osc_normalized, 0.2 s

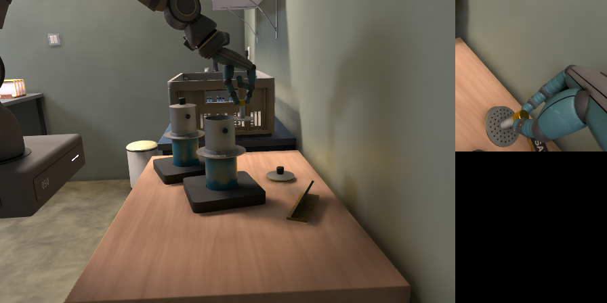R 545 120 180, 6 0 -100, 100 5 6, 3, tips 13 28 105, 13 50 106, 5 37 55. Base. Camera 457 -654 282, 7 96 -27, 100 -8 -3

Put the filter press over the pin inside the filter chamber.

[-0.120, -0.214, 0.151, 0.000, 0.000, 0.000, 1.00, 0.000, 0.000, 0.000, 0.000, 0.000, 0.000, 0.000, 0.000, 0.000, 0.000, 0.000, 0.000]
